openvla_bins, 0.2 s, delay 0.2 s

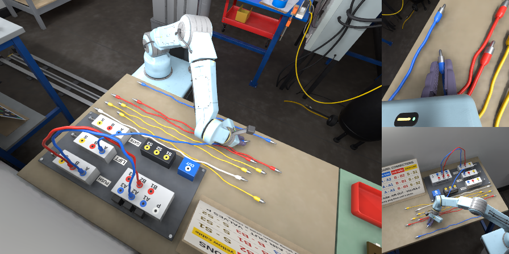R 202 61 772, 74 27 61, 15 83 -54, 13. Camera 665, 9 -56 -82

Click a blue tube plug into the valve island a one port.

128 128 127 128 128 128 24
